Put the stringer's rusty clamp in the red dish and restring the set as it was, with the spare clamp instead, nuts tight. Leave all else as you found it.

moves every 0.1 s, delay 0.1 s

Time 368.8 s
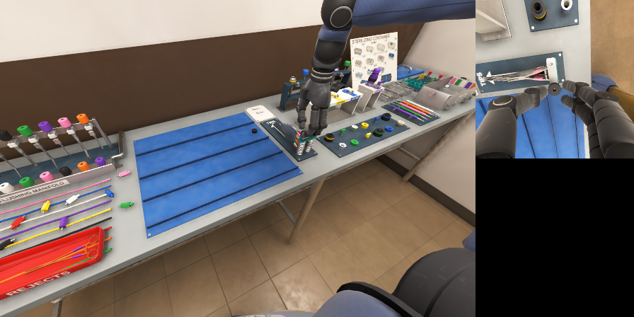C544 R561601391500600500535500406025t500475676i515523678m485523678e648493332 E486544

R499498498500454500500e499497498
R500499499500453500500
R499498499501453500500e500498498
R499498499501454500500
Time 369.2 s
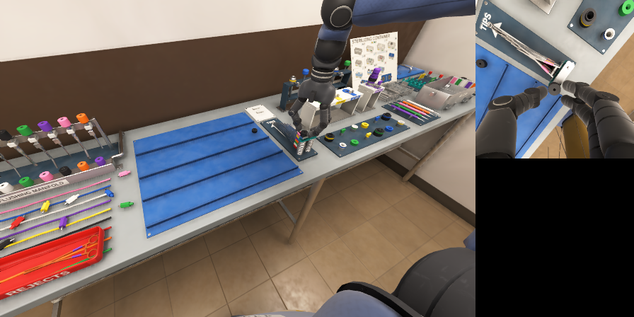C544 R561601391500600499588499452025t500475676i515523678m485523678e647490331 E486544

R500498499500454500500e499497499
R500499499500453500500
R499499499500453500500e499497499
R499500498500453500500
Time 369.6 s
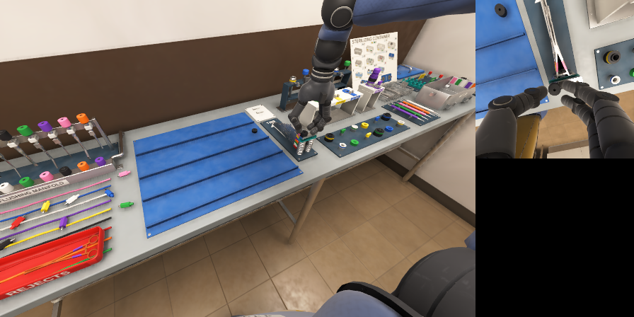C544 R561601391500600500595500531025t500475676i515523678m485523678e646488330 E486544

R499501498500453500500e499498500
R499503499500461500500
R499505499500475500500
R499505499500487500500
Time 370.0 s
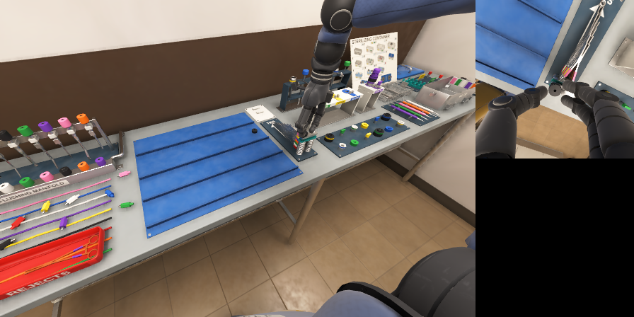C544 R561602391500600500562500579025t500475676i515523678m485523678e646487330 E486544

hold
hold
hold
R500498498t500505500i500496500m500495500
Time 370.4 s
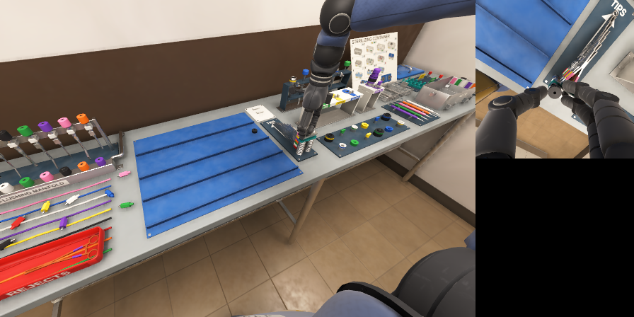C544 R561604391500600500552500585025t500475676i515523678m485523678e646487331 E486544

R500498498501502500500
R499498498501503500500t500505500i500496500m500494500
Rt500499500i500496500m500494500
R499498499500502500500i500496501m500494500
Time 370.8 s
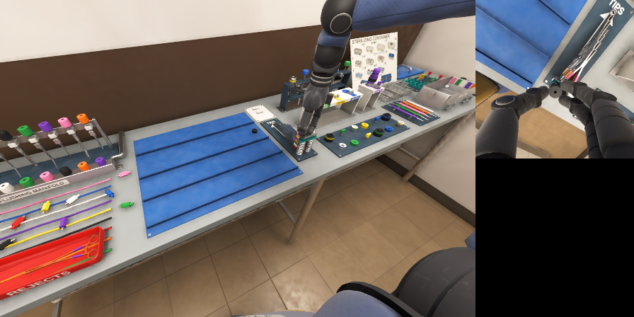C544 R561604391500600500555500584018t500478677i515519678m485518678e646488331 E486544

R499498499500503500500i500496500m500494499
R499499499500504500500i500495500m500500499
R499499499500509500500t500505499i500497499m500496499e501501500
R499498498500524500500t500511496i500493497m500491497
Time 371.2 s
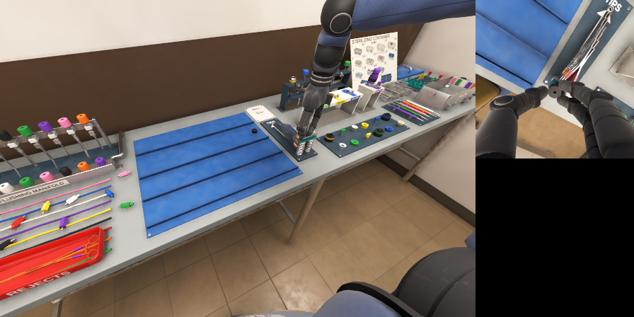C544 R561604391500600500560500580017t500476677i515516679m485515678e646488330 E486544

R499498498500540500500t500514495i500491496m500488496e503506501
R499499498500546500500m500488495
R499498499500547500500t500514495i500490496m500488495e505508501
R499498499500547500500t500516493i500488495m500486494
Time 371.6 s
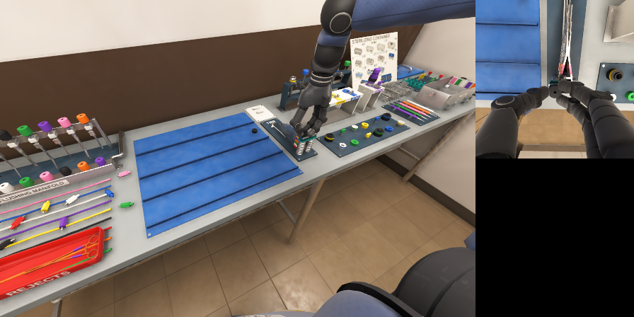C544 R561604391500600500597500524013t500479676i515515678m485513678e647490331 E486544

R499498498500547500500e504507501
R499498499500546500500
R500498499500546500500i500488495e504506501
R500498498501546500500
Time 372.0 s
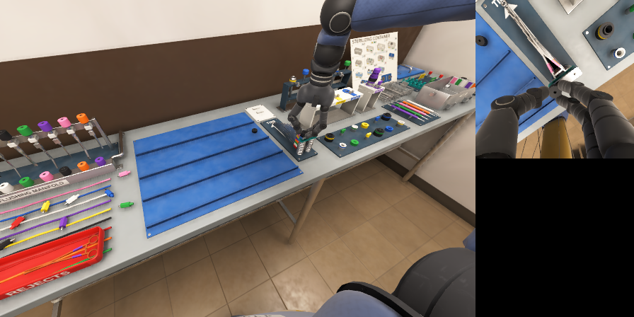C544 R561604391500600500593500463012t500479676i515515678m485513678e647491332 E486544

R500498498501545500500e504506500
R500498499500545500500
R499498499500546500500e503506501
R499498498500546500500
